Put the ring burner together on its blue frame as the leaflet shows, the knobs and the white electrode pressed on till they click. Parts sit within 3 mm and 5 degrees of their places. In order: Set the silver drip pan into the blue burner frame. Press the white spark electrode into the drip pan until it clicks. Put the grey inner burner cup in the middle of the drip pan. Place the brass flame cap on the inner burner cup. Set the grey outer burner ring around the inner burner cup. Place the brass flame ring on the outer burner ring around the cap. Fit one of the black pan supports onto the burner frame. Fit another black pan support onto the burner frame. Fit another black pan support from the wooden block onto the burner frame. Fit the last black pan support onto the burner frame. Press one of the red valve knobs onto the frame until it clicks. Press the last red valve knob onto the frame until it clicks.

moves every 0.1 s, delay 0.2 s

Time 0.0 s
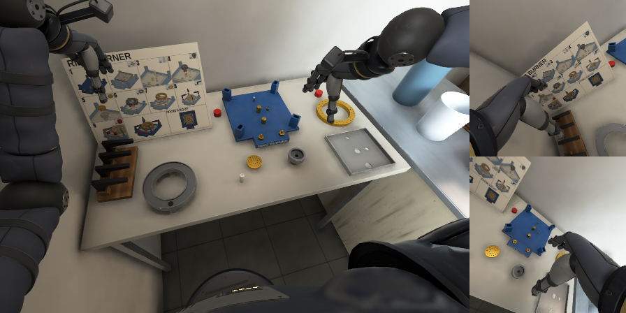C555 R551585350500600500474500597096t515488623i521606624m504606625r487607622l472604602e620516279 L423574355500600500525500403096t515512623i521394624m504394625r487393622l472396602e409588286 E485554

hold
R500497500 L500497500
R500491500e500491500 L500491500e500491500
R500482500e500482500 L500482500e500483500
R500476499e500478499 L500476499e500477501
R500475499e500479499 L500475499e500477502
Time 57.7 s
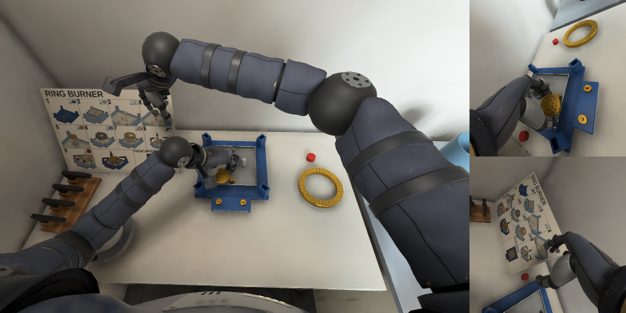C555 R447598356500600501432500574062t515508624i524585625m506585625r490540566l478539560e540554311 L489642335501600499427500432048t515486624i524423625m506423625r491459557l479460552e410621271 E506554

L514503533501487501500t501485498r500499499l500499499
L509505521501492500500
L503504510501496500500
L500501502
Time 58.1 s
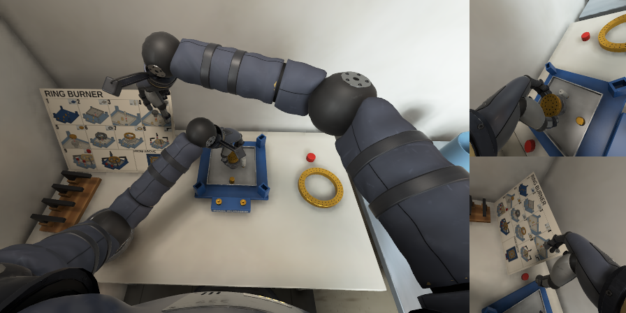C555 R447598356500600501432500574062t515508624i524585625m506585625r490540566l478539560e539554310 L497643352500600499445499417048t515486624i524423625m506423625r490458556l478458551e426621282 E506554

hold
hold
hold
hold
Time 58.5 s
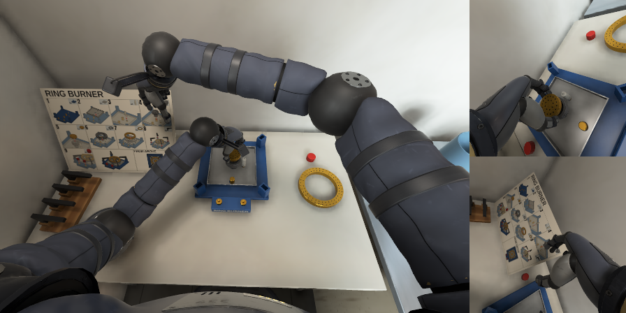C555 R447598356500600501432500574062t515508624i524585625m506585625r490540566l478539560e540554311 L498643354500600500447500415048t515486624i524423625m506423625r490458556l478458551e429621283 E506554

hold
Rt500506500i500495500m500495500 L500505500
L500510500
Ri500495500m500495500 L500510500
Rt500504500i500495500m500495500 L500507500
Rt500499500i500499500m500499500 L500507500
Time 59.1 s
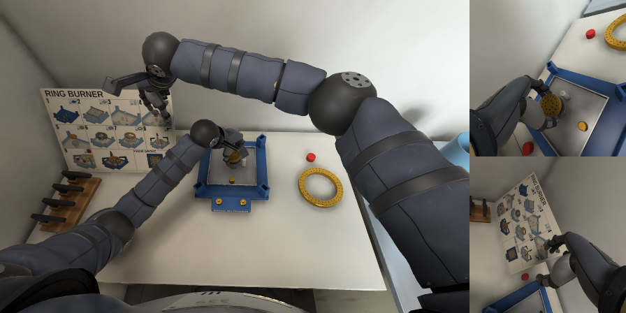C555 R447598356500600501432500574055t515512624i524582625m506582625r490540566l478539560e540554311 L498646354500600500447500416048t515486624i524423625m506423625r490458556l478458551e429621282 E506554

Rt501515498i499492499m500493498r500500499l501500499 L500507500
Rt500502500i500498500m500498500r500500501l501500500
Rt501514498i499492499m500492498r500500499l501500499
Rt499495501i500502501m500501501r500500501l500501500
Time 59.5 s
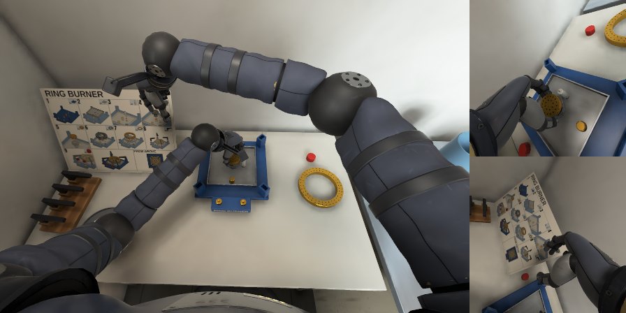C555 R447598356500600501432500574047t515516624i524578625m506578625r490540566l478539560e540554311 L498649354500600500447500416048t515486624i524423625m506423625r490458556l478458551e428622281 E506554

Ri500502500
Rm500504501 L500500499t501489499i499506499m500506499
Rt500497500 Lt500496500i500502500m500502500
Rl500499500 L500501500t500501500i500499500m500499500
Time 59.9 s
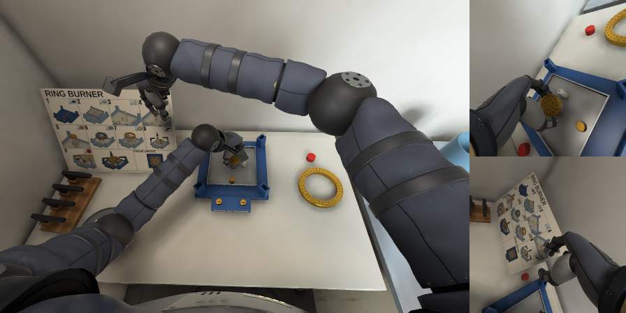C555 R447598356500600501432500574040t515520624i523575626m506575625r490540566l479539559e540554311 L498649354500600500446500416048t515486624i524423625m506423625r490458556l478458551e428622281 E506554

Lt500502500i500498500m500498500
Lt500503500i500496500m500496500
Lt500504500i500496500m500496500
Lt500504500i500495500m500495500r500500503l501502502
Lt500502500r500501504l500501503
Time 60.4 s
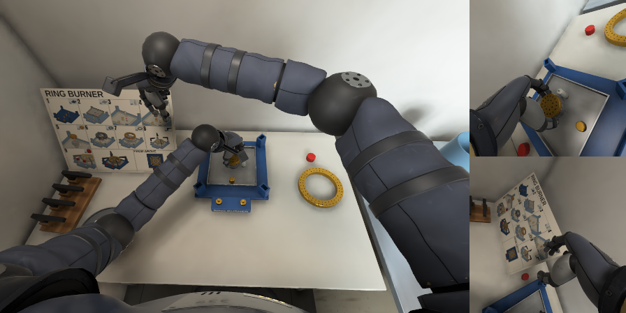C555 R447598356500600501432500574044t515517624i523576625m506576625r490540566l478539559e540554311 L498650354500600500446500416054t515489624i524420625m506420625r490458556l478458551e428622281 E506554

Lr500502507l501502506
Lr500500504l500501503
Lr500500504
Lr500500502l500500502
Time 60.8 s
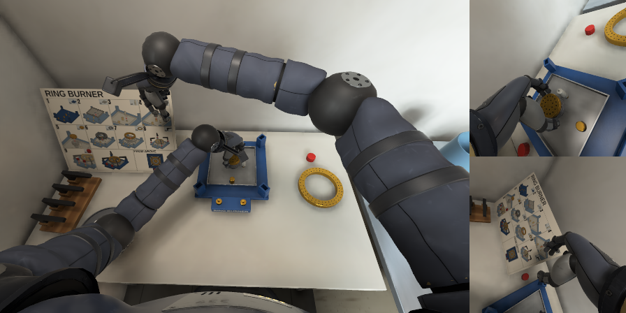C555 R447598356500600501432500574044t515517624i523576625m506576625r490540566l478539559e540554311 L498650354500600500446500416060t515491624i524416625m506416625r490459561l478460555e428622281 E506554

Lr500500502
Lr500500502
L500499500r500500502l500500502
L500491500
L498482499r500501501
L489480496501501500500l501501501
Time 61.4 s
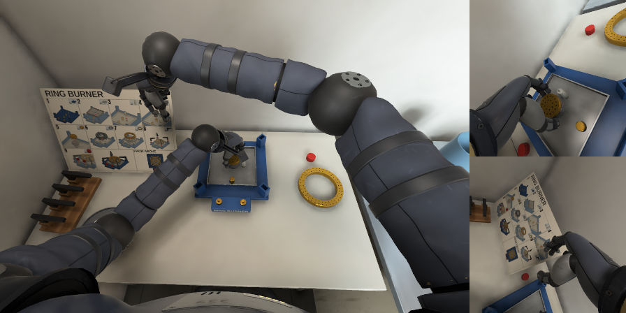C555 R447598356500600501432500574044t515517624i523576625m506576625r490540566l478539559e540554311 L498650354500600500446500416061t515491624i524416625m506416625r490459565l478460558e428622281 E506554

L477483493501503499500
L460487487501505499500
L448490481501507499500
L443492477502508498500
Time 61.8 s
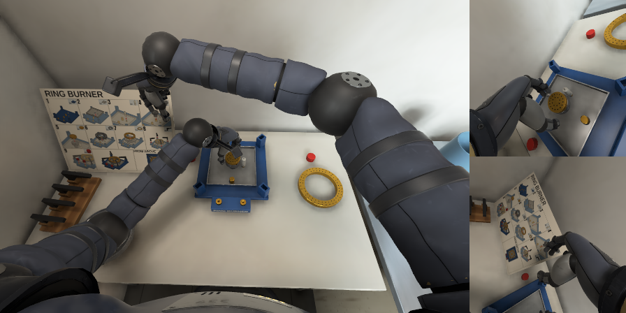C555 R447598356500600501432500574044t515517624i523576625m506576625r490540566l478539559e539554311 L492642353501600501445501417061t515491624i524416625m506416625r490460566l479461560e423621281 E506554

L442494474502508498500
L443497471501508498500
L444498470501508498500e447472454
L444499468501507498500
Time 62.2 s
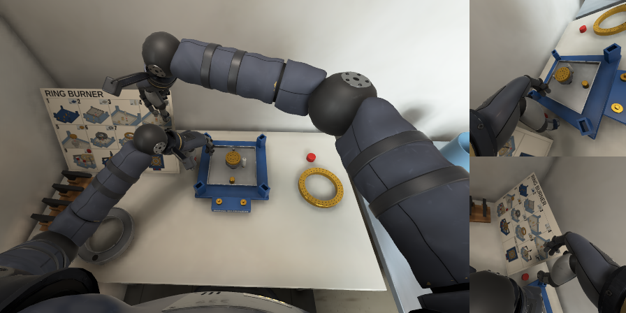C555 R447598356500600501432500574044t515517624i523576625m506576625r490540566l478539559e540554311 L468638343503600504436505424061t515491624i524416625m506416625r490460566l479461560e400616268 E506554

L446501467501507499500
L449501467501507499500e466459452
L452501467501507498500e485476448
L452503465501507498500e497486446
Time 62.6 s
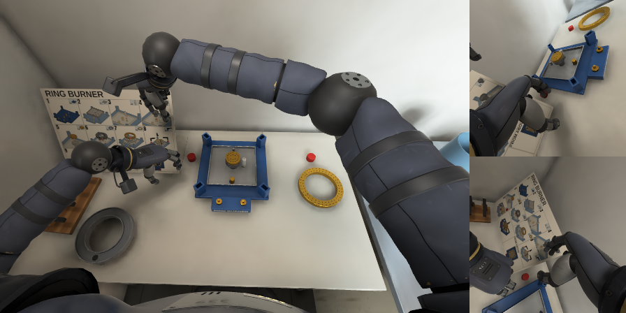C555 R447598356500600501432500574044t515517624i523576625m506576625r490540566l478539559e540554311 L443638329506600506428509432061t515491624i524416625m506416625r490460566l479461560e377600246 E506554

L450505462501507499500e504490446
L449507460500506499500
L449508459500506498500
L451509458500507498500
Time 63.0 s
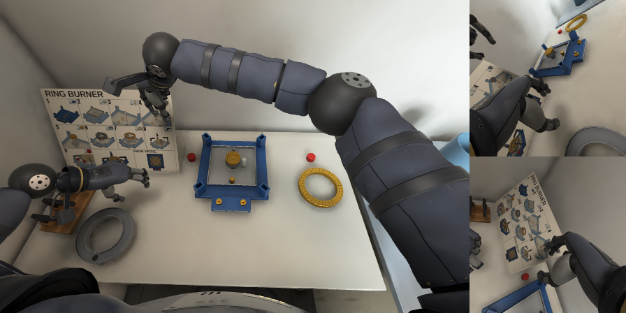C555 R447598356500600501432500574044t515517624i523576625m506576625r490540566l478539559e540554311 L421638314510599509421513440061t515491624i524416625m506416625r490460566l479461560e373591223 E506554

L452511458500507498500e518504469
L456514459500506498500e520511477
L462517461499505499500e516509483
L473518470499503499500e509504490
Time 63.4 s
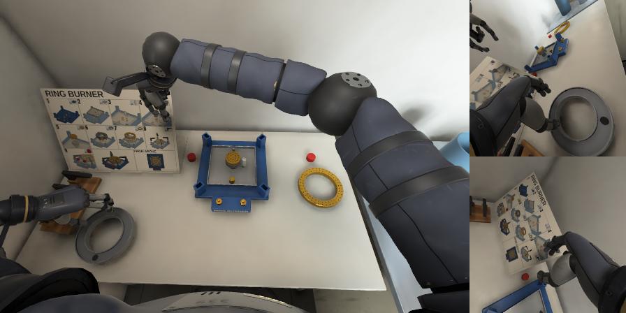C555 R447598356500600501432500574044t515517624i523576625m506576625r490540566l478539559e540554311 L399641297513599510416516449061t515491624i524416625m506416625r490460566l479461560e380591206 E506554

L485518481499502499500
L494512491
L499505497
hold
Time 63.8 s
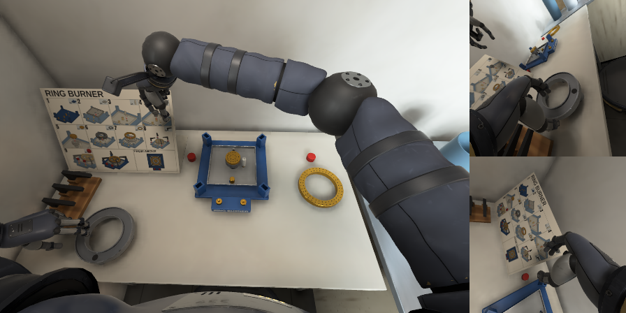C555 R447598356500600501432500574044t515517624i523576625m506576625r490540566l478539559e540554311 L387648284516598510413518454061t515491624i524416625m506416625r490460566l479461560e385593200 E506554

hold
hold
hold
L500507500499501500500t500497500i500503500m500503500
L500514500t500494500i500505500m500505500
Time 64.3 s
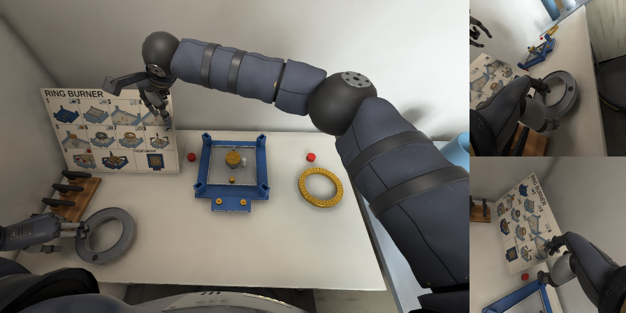C555 R447598356500600501432500574044t515517624i523576625m506576625r490540566l478539559e540554311 L386649283515598509413518454061t515491624i524416625m506416625r490460566l479461560e385593200 E506554

L501518500i500505500m500505500
L501519500500501500500t500495500i500505500m500505500
L501515500t500501500i500501500m500501500
L500510500t501486498i499507499m500507498r500500499l500499499
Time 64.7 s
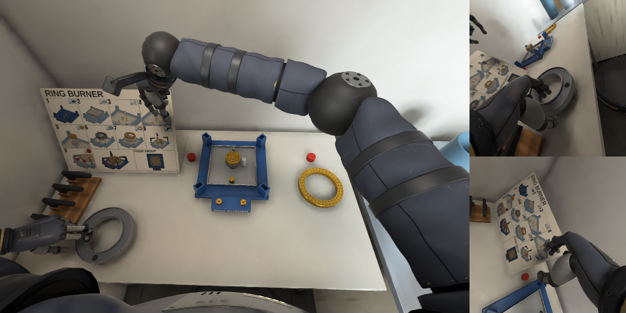C555 R447598356500600501432500574044t515517624i523576625m506576625r490540566l478539559e540554311 L387656283516598508413517455051t515486624i524421625m506421625r490460566l479461560e385595202 E506554

L500505500t500498500i500502500m500501500r499500500l500499500
Lt501487499i500507500m500507499r500500499l500500499
Lt500504501i501498501m500498501r500500501l500500501
Li500498500
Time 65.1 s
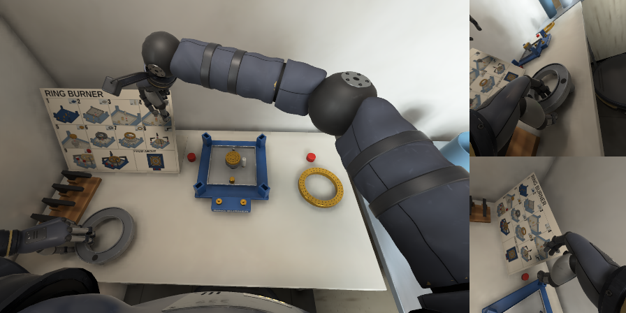C555 R447598356500600501432500574044t515517624i523576625m506576625r490540566l478539559e540554311 L386660284516598508412517455039t515479624i523425625m506425625r490460566l479461559e386597203 E506554

Lt499500501i500504500m500503501
Lt500496500
Li500505500r500500499
Lt500494500i500505500m500506500
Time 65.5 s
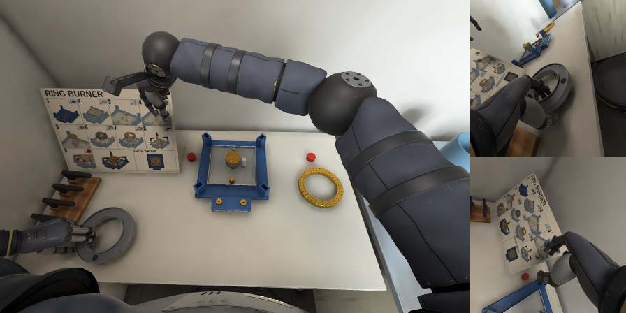C555 R447598356500600501432500574044t515517624i523576625m506576625r490540566l478539559e540554311 L387659284516598508412517455038t515480625i524427625m506427625r490460567l479461560e386597203 E506554

Li500505500m500506500
Lt500496500i500501500m500506500
Lt500495500m500500499
Lt500493498i499505499m500505498l500500499
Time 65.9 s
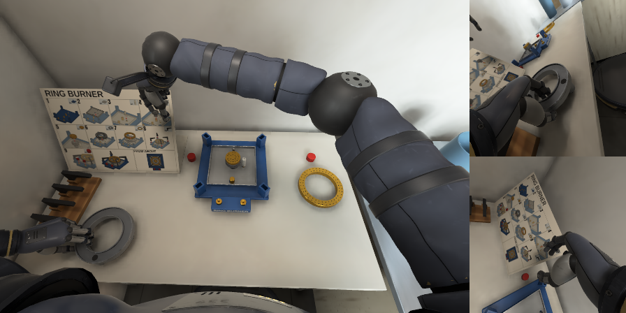C555 R447598356500600501432500574044t515517624i523576625m506576625r490540566l478539559e540554311 L387659284516598508412517455026t515473625i524432626m507432626r490460566l479461560e386597203 E506554

Lt502479493i498513497m499512495r500500498l500500497
Lt504467486i498520494m499520492r500500497l501500497
R500501498 L501500501t504464483i498522492m499521490r500500497
R499504490501500501500 L507500506m499521491r500500497l501499497
R498509479501500502500 L514499512t504464483r500500497
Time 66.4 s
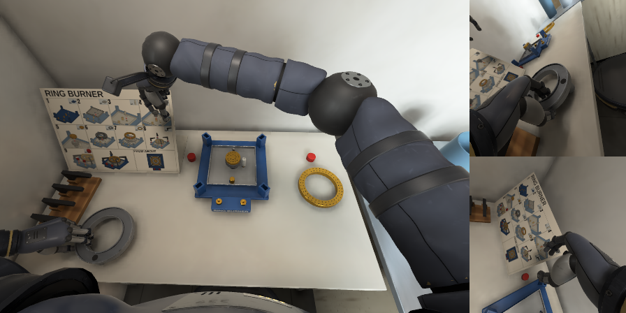C555 R447598356500600501432500574044t515517624i523576625m506576625r490540566l478539559e540554311 L387659283516598507412517455023t515470624i523433626m507433625r490460564l478461558e386597203 E506554

R497517465502500503500 L521499518t504462483i497518494m498517493
R497524456503500503500 L525500522r500500497l500500498
R496530450503500503500 L527500523
R495534448503500503500e502529496 L527500523500499499500
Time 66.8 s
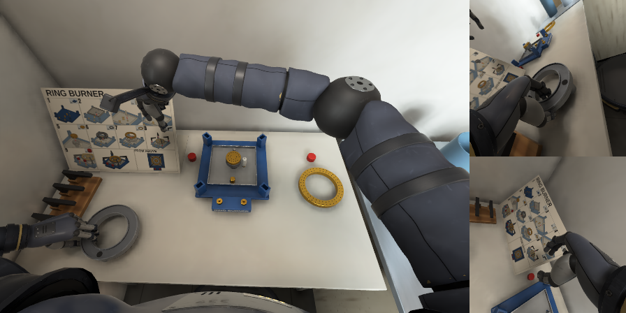C555 R446602347498600503432496574044t515517624i523576625m506576625r490540566l478539559e544557312 L392660288515599507412517455022t514473624i525436625m508436625r490460561l479460555e386598206 E506554

R494537448503499503500e499545491 L526500523t508461482i497516494r500499498l500499498
R495541451503499503500e497563482 L526500523
R496545456503500503500e497574471 L527500523t510461482m497518491l500499498
R497547462502500503500e497575461 L526500523501499500500r500499499
